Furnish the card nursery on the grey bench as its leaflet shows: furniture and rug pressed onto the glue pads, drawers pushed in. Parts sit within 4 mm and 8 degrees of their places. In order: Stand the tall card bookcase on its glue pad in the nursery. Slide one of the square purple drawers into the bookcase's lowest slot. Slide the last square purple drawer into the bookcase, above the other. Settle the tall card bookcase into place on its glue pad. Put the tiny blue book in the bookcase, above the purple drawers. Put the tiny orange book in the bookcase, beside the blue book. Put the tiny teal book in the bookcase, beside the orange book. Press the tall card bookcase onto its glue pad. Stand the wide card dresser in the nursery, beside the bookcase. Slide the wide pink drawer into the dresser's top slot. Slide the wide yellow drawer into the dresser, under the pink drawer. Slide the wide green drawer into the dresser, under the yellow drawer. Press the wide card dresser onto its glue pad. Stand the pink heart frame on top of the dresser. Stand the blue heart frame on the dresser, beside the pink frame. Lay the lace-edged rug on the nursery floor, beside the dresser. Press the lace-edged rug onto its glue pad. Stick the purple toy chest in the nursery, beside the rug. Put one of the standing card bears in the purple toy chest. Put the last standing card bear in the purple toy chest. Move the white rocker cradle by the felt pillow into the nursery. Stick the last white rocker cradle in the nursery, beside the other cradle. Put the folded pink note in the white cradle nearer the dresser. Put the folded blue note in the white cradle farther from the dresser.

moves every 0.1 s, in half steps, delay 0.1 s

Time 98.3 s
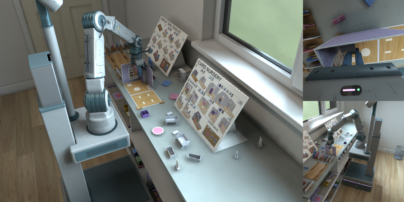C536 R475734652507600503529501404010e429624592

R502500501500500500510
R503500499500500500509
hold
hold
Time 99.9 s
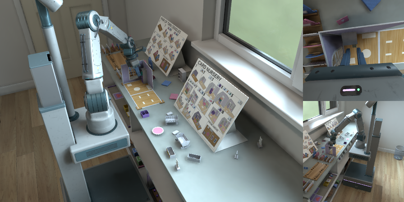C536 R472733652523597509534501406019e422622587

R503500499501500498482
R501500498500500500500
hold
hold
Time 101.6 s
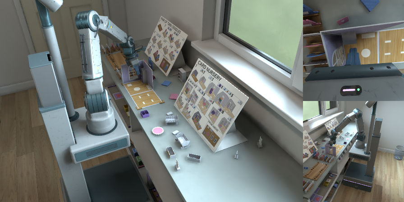C536 R471728651523597509534501406000e422620582

R490468493500500500540
R495482497500500500540
R498494499500500500540
R502500501500500500512
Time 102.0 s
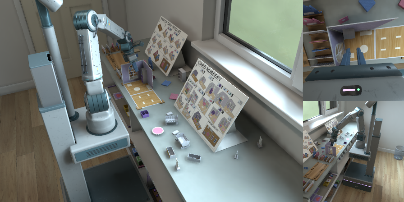C536 R469723650523597509534501406042e422618578

hold
hold
hold
R515498510496498509462
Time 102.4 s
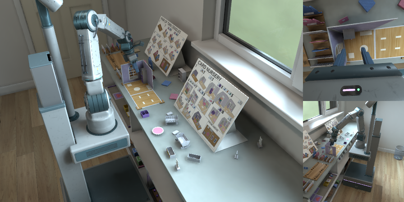C536 R469723650523597509534501406045e422618578

R531496520492498521500
R541496525490498524500e526522555
R539496524490496524500
R531506520492496521500
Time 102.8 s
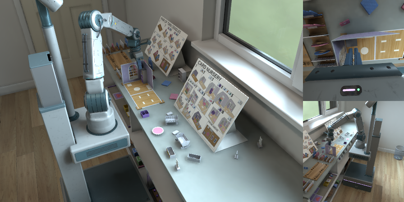C536 R477722654507600503536500407004e428623589

R522516513495498515500
R511518505
R504516502
R500510500
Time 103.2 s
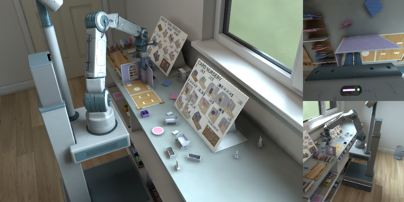C536 R480726656501600500537500407004e432626595

hold
hold
R495488497
R489472495
R489464495
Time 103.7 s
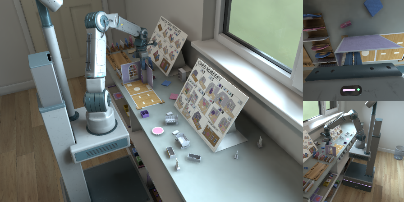C536 R479723656501600500537500407004e431625592

R491468496
R495482497
hold
hold
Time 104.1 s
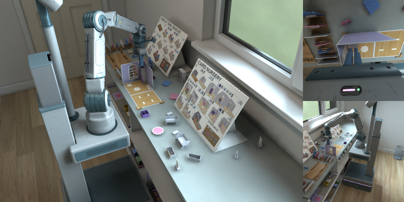C536 R478719655501600501537500407004e430623590

R500478500
R508456502501500498540
R544460502503500495540
R581478504504500493540
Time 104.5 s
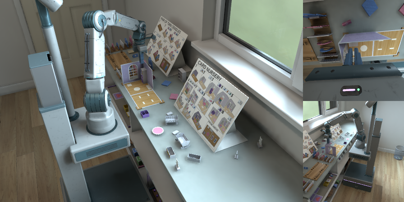C536 R481712655503600501537500407036e431622588

R599498507504500491538
R598506506504500491500
R583510503503500490500e525520530
R571512501502500492500e520520528
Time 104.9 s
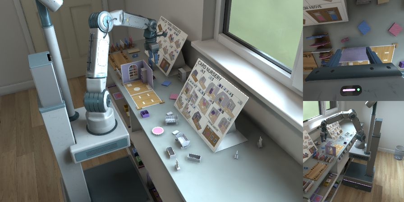C536 R503713656510599504537500407074e438626594

R574514503504500493500
R589516504504500491500
R598522504503500490500
R600528505503500490500
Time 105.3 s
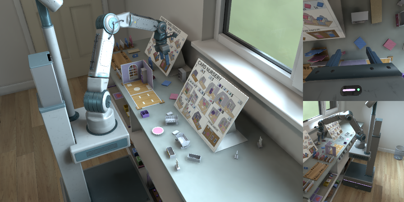C536 R520716657515599506537500407074e446632601

R597538503504500491500
R586542502
R564538502502500496500
R544532502
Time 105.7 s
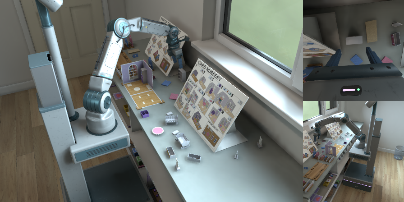C536 R538725658519598507537500407074e458641606

R520516501
hold
hold
R500500500
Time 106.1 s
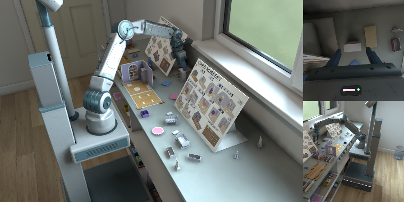C536 R541727658519598507537500407074e460643607

hold
R501508503
R504522506
R504534506
R503538504
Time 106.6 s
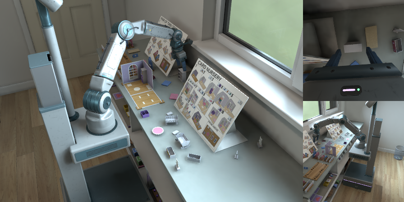C536 R541731659519598507537500407074e461645609

R500534500
R500528500
R500516500
hold
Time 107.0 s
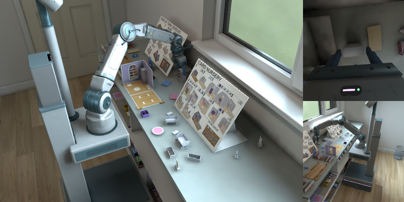C536 R541737659519598507537500407074e462647610

hold
R498500499502500501482
hold
hold
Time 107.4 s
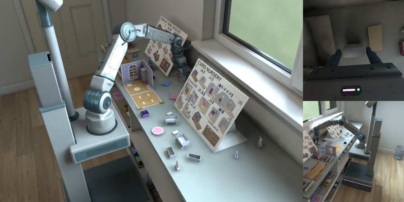C536 R541738659519598508537500407059e462647610

hold
hold
R500500500500502500496
hold
hold
